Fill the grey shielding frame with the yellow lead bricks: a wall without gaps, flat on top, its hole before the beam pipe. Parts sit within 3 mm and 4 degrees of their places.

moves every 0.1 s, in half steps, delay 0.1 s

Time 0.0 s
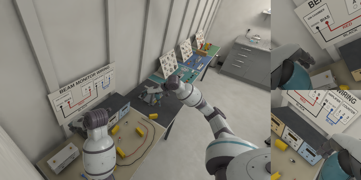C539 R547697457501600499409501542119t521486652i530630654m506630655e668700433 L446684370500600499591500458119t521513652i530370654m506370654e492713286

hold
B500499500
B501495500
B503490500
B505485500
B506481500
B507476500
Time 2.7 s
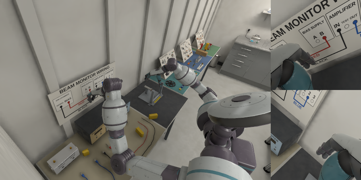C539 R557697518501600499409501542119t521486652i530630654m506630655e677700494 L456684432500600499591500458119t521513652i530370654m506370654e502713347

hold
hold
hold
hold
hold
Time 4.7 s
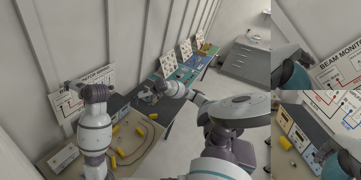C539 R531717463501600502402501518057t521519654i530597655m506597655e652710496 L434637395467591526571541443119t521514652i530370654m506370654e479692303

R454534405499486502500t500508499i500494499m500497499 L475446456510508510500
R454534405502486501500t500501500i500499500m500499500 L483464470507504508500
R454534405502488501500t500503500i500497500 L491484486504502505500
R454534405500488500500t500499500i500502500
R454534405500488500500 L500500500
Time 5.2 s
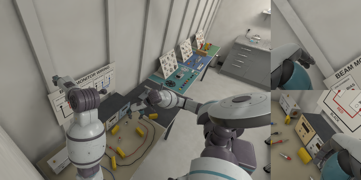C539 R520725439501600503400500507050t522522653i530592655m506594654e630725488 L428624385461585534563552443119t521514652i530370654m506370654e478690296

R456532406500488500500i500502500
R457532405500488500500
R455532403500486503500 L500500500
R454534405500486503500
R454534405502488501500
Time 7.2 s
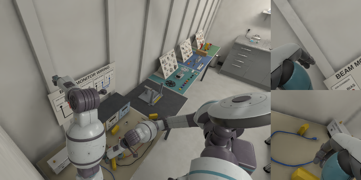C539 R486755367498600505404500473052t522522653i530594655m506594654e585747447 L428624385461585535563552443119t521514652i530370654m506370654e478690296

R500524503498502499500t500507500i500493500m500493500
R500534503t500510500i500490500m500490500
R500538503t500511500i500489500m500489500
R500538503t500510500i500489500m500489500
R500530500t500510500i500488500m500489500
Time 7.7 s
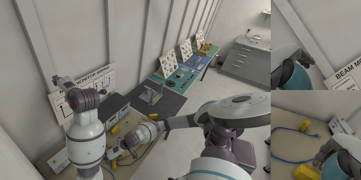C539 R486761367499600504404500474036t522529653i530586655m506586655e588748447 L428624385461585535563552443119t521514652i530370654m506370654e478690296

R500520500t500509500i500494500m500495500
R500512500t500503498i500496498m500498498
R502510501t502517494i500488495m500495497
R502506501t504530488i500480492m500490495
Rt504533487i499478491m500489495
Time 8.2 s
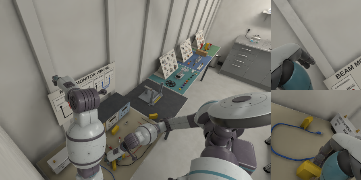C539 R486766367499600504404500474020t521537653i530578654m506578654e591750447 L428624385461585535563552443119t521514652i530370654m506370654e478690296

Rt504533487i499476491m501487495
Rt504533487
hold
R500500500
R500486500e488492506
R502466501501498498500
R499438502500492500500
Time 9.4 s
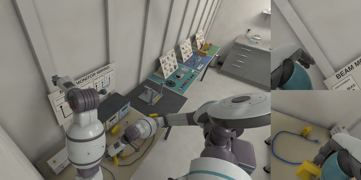C539 R488751369498600505408500461018t522538653i530577654m506577654e585742454 L428624385461585535563552443119t521514652i530370654m506370654e478690296

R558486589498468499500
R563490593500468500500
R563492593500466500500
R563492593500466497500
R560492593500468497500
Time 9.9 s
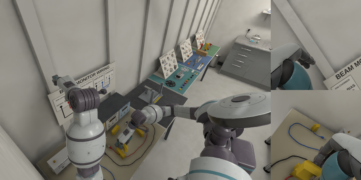C539 R503747393496600504425499433018t522538653i530577654m506577654e606732477 L428624385461585535563553443119t521514652i530370654m506370654e478690296

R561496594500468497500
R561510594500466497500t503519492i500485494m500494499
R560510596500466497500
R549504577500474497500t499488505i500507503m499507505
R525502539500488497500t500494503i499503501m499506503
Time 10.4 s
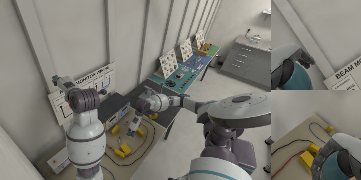C539 R519747418495600502450499414000t522555648i531566652m507565650e628717493 L428624385461585535563552443119t521514652i530370654m506370654e478690296

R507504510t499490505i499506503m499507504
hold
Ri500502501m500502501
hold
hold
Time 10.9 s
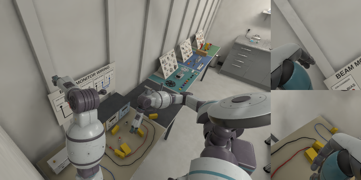C539 R522747423495600501454499411008t521544654i530573655m505572655e632714495 L428624385461585535563552443119t521514652i530370654m506370654e478690296

Rt500499500i500502501
Rt500491502i499512503m501495496 L500500500
Rt499473503i496531504m502482478
Rt500455501i495546500m502480456
Rt500453497i493544495m503488450
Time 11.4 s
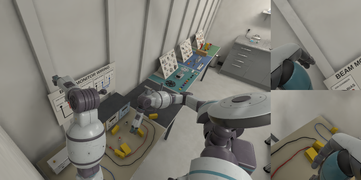C539 R522747423496600501454499411020t521535656i529585658m506566648e632714495 L428624385461585535563552443119t521514652i530370654m506370654e478690296

Rt501466495i495528494m502499462
Rm500502482
Rm500501493
hold
hold
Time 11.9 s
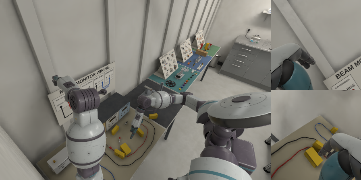C539 R522747423496600501454499411084t521487652i522629653m509554595e632714495 L428624385461585535563552443119t521514652i530370654m506370654e478690296

R496502492500512503500t500503501i499491502
R491504486504526505500t500506502i499490502
R487506475507540508500t500509501
R483508467507550510500t500504501i500494501m500500499
R479510461509556512500t500514503i501484502m500500497
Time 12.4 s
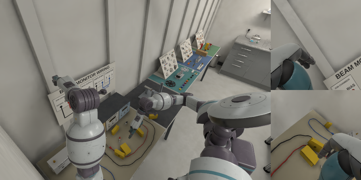C539 R520748421493600505439500421075t522492653i521620655m509554593e633717493 L428624385461585535563552443119t521514652i530370654m506370654e478690296

R477510460510560510500t500500499i500500499m500500499
R476510462513562510500t500502499i500504499m500500501
R475510461514560508500t500509500i500493500m500500499
R475510461515560506500t500499499i500503499m500500501
R475510461515562504500
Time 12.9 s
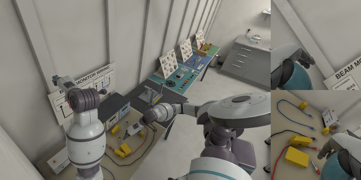C539 R514751411493598519407500464065t522499654i521615655m509554592e625733481 L428624385461585535563552443119t521514652i530370654m506370654e478690296

R475510461516562502500i500509499
R475508461516558502500
R482506471513540500500
R489502484508522499500
R495500494506514499500
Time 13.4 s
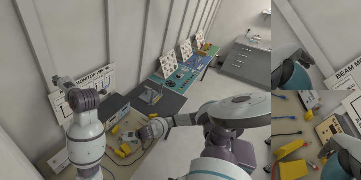C539 R509754402504595531401500515069t522497653i521619655m509554593e605749457 L428624385461585535563552443119t521514652i530370654m506370654e478690296

R496502495503512500500
R496504492504510498500
R494502491504510498500
R494502491503512500500
R490500487502510501500e490526450
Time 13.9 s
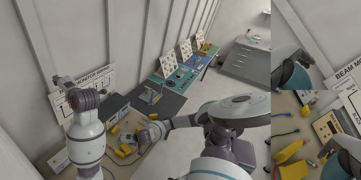C539 R507754401509594534403500526069t522497653i521619655m509554593e599751451 L428624385461585535563552443119t521514652i530370654m506370654e478690296

R485496484503508502500e516568376
R493502492504512501500e543592314
R499512494506526495500e529570313
R495516486510538493500e498538330
R485514481514544495500e481518333
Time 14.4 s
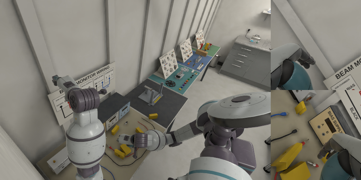C539 R506755398515593533408501540069t522497653i521619655m509554593e603766417 L428624385461585535563552443119t521514652i530370654m506370654e478690296

R483524482513550492500e483504331
R487528488512550491500e481492350
R493522492510538493500e484488395
R500520497509526494500e492492438
Re498496473
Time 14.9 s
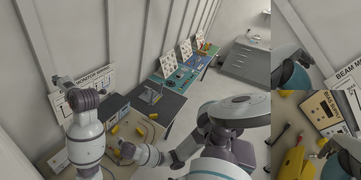C539 R503760394535589530433502574069t522497653i521619655m509554593e598767377 L428624385461585535563552443119t521514652i530370654m506370654e478690296

hold
hold
R500502500
hold
hold
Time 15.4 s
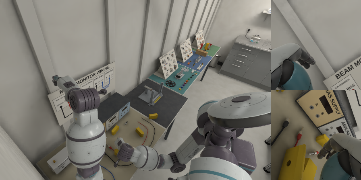C539 R503761394537588530437500577069t522497653i521619655m509554593e598766374 L428624385461585535563552443119t521514652i530370654m506370654e478690296

hold
R499500502
hold
R498500499
hold
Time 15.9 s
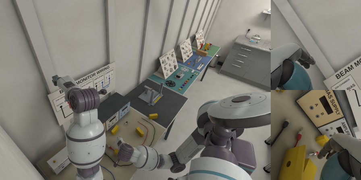C539 R503761395537588531437500577069t522497653i521619655m509554593e598766374 L428624385461585535563552443119t521514652i530370654m506370654e478690296

hold
R500502500
R500508500
R500510500e504502508
R500510500e503502510
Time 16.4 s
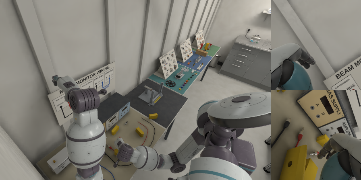C539 R503762394537588531437500577069t522497653i521619655m509554593e598766374 L428624385461585535563552443119t521514652i530370654m506370654e478690296

R500510500499502502500e503502510
R500512500e504502508
R500510500500500500500e502502507
R500510500e502502507
R500510500e504502508
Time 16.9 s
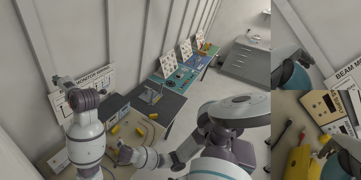C539 R503765394537588530437500578069t522497653i521619655m509554593e599767376 L428624385461585535563552443119t521514652i530370654m506370654e478690296

R500510500e504502508
R500510500e504502508
R500512500e502502507
R498510499e502502507
R498510499e502502507
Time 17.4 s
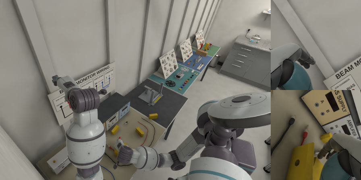C539 R503768394537588530437500578069t522497653i521619655m509554593e600767378 L428624385461585535563552443119t521514652i530370654m506370654e478690296

R500510500e503502510
R500510500e503502510
R502510501e504502508
R500510500e504502508
R500510500e502502507
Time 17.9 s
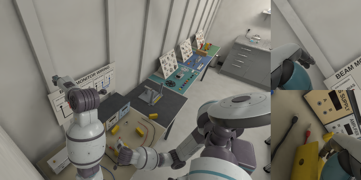C539 R503771394537588530437500578069t522497653i521619655m509554593e601768381 L428624385461585535563552443119t521514652i530370654m506370654e478690296

R500510500e502502507
R500500500 L500500500
hold
hold
hold
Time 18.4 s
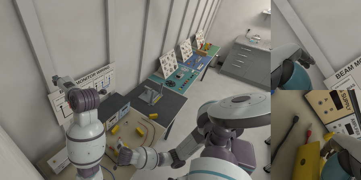C539 R503771394537588530437500578069t521496653i521619655m509554593e600768382 L428624385461585535563552443119t521514652i530370654m506370654e478690296

Rt500501501
hold
Rt500503500i500499500
Rt500506500i500495500
Rt500509500i500492500
Rt501511500i500490500
Rt501511500i500489500
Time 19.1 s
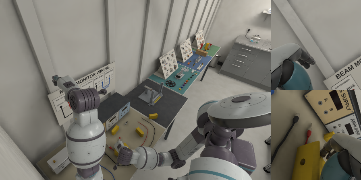C539 R503771394537588530437500578062t521501653i521614655m509554593e600768382 L428624385461585535563552443119t521514652i530370654m506370654e478690296

Rt501511500i500489500
Rt501511500i500501500
Rt501503500i500496500
Rt502517500i502481500m500500497
Rt503530497i504466497m500499496
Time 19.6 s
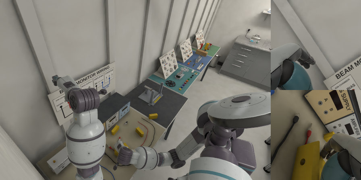C539 R503771394537588530437500578051t520510653i521609654m509554593e600768382 L428624385461585535563552443119t521514652i530370654m506370654e478690296

Rt504538494i505460494
Rm500500496
Rt504540493i505461493m500500496
Rm500500496
Rm500500496
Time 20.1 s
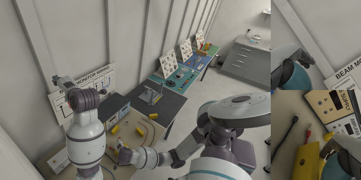C539 R503771394537588530437500578048t520511653i521605654m509554586e600768382 L428624385461585535563552443119t521514652i530370654m506370654e478690296

hold
R502500501495500506500m500500496
R503496502490500513500e517506508
R506492505485500519500m500501497e525508524
R510488507482500524500e532510537
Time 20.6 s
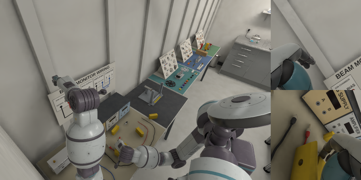C539 R503771394532591526437500578048t520510653i522605654m509554581e602769383 L428624385461585535563552443119t521514652i530370654m506370654e478690296

R513486510478500529500e539512552
R514486511476500532500m500501498e546512562
R513488512476500532500e555512544
R513490512476500532500e565512514
R516490512476500532500e574512498
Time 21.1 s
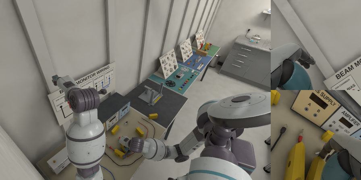C539 R504768396507600505437501577049t521510653i522604654m509555578e612771395 L428624385461585535563552443119t521514652i530370654m506370654e478690296

R518492513477500533500e578510499
R518494513477500533500e579508528
R516496515477500533500e579502565
R516496515477500533500e584494588
R516498515476500532500e590490576
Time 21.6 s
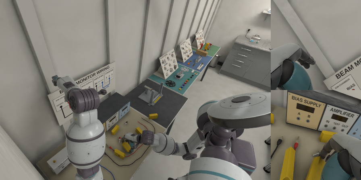C539 R507766398480596482437501577049t522510653i522604654m509555578e631773401 L428624385461585535563552443119t521514652i530370654m506370654e478690296

R518500513476500532500e595490540
R518502513476500532500e600490513
R518504513476500532500e600488503
R516506512477500533500e599484502
R515508514477502533500e591482499
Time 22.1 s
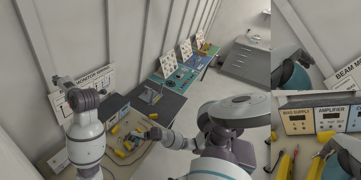C539 R511765401455580462436501577049t522510653i522604654m509555578e655771412 L428624385461585535563552443119t521514652i530370654m506370654e478690296

R513508512477502530500e582480497
R512508511481500525500t501540494e568482496
R508508509486500522500e554484495
R506506505491500516500
hold
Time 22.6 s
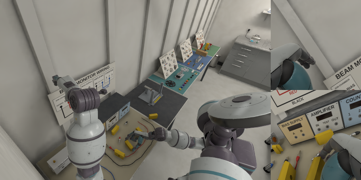C539 R513766403438560449436501577049t522510653i522604654m509555578e674766413 L428624385461585535563552443119t521514652i530370654m506370654e478690296

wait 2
R498500499t500525498i502477498
R498498499t500504500i500496500
Rt500499500i500501500
R498496499
Rt501500500i501500500
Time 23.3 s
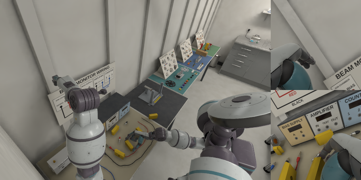C539 R513766403438558448436501577052t521507653i521606654m509555578e676765413 L428624385461585535563552443119t521514652i530370654m506370654e478690296

R500496500t501500500i501500500
Rt501497500i501503500
R500496500t500494500i500507501m500499506
R500484500t500491499i500511500m500498509
R500468500t500491500i500511500m500498509
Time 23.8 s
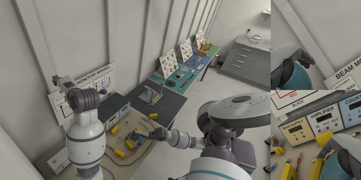C539 R513764403437558448436500577059t522503653i521612655m509555581e675765413 L428624385461585535563552443119t521514652i530370654m506370654e478690296

R500452500t500495500i500505500m500500508
R501442498m500501506
R500450500
R500466500
R498484499m500500501
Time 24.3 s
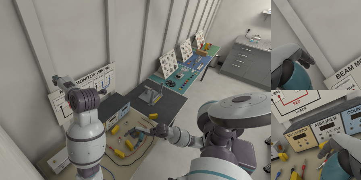C539 R513752403437558449437500577069t522497653i521619655m509554592e671767414 L428624385461585535563552443119t521514652i530370654m506370654e478690296

hold
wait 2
Ri500501500m500500501
Rt500498500i502503500m499501514
Rt500494500i505507500m498515539
Rt500491499i508509499m497551557
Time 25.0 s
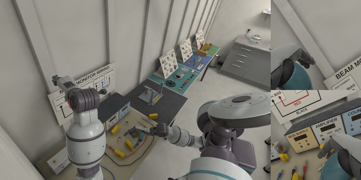C539 R513751403437558448436500577071t522496653i522621655m508554600e670767414 L428624385461585535563552443119t521514652i530370654m506370654e478690296

Rt500492499i507507499m498566547
Rm499555522
Rm500530503
Rm500516500
Rm500509500
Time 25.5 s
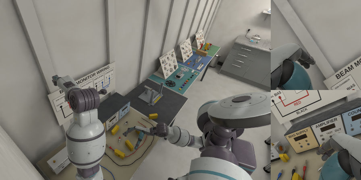C539 R513751403437558448436500577119t521486652i530630654m506623654e670767414 L428624385461585535563552443119t521514652i530370654m506370654e478690296

hold
hold
R499498502504492495500t500508501i500497501m500497500
R497498500507484490500t500511501i500493501m500493500e480488575
R495500504512474487500t500513501i500490501m500490500
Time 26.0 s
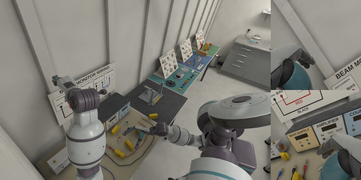C539 R513750403441561447433500575117t522490653i530628654m506629654e669767417 L428624385461585535563552443119t521514652i530370654m506370654e478690296

R492502504516464485500t500512500i500490500m500489500
R492500504518458483500t500511500i500490499m500489500
R493500502520456483500t500511500i500490500m500489500
R494498501524456485500t500511500i500490500m500489500
R494500501525456487500t500512500i500489500m500489500
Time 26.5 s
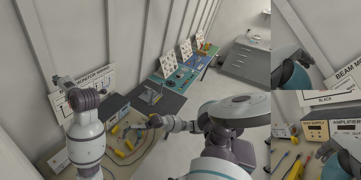C539 R513752403470577444412500548082t522509653i530611655m506612654e656757449 L428624385461585535563552443119t521514652i530370654m506370654e478690296

R494500501526456489500t500511500i500489500m500489500
R494500501526456492500t500503500i500489500m500489500
R494500498526454495500t500501500i500495500m500495500
R495500496528454496500t500501500i500495500m500495500
R495500496528456499500m500497500
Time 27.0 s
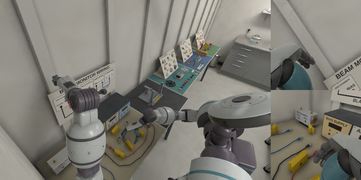C539 R512753403496591458400500508058t522518653i530597655m506597655e640744470 L428624385461585535563552443119t521514652i530370654m506370654e478690296

R495502496527456501500t500499500i500499500m500499500
R498502496526456502500t500508499i500494499m500497499
R498502496526456505500t500501500i500499500m500499500
R501502496526458509500t500504500i500497500m500498500
R501502496524458511500t500499500i500503500m500500501
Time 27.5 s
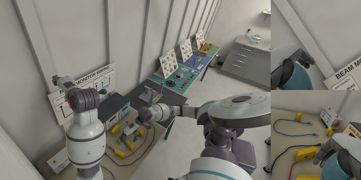C539 R512754403505599484406500467050t522523653i530592654m506594654e626735478 L428624385461585535563552443119t521514652i530370654m506370654e478690296

R501504496523460510500i500502500
R502502497520464510500m500501500
R502502497514474508500
R501502498508482506500
hold
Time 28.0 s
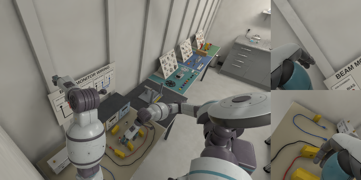C539 R512755403498600503421500439051t522522653i530594654m506594655e621730482 L428624385461585535563552443119t521514652i530370654m506370654e478690296

hold
R500500500500500500500
hold
R500502500t500501500i500499500m500498500
R500510500t500505500i500495500m500495500
R503522500500498500500t500508500i500492500m500491500
R503534500t500511500i500489500m500490500
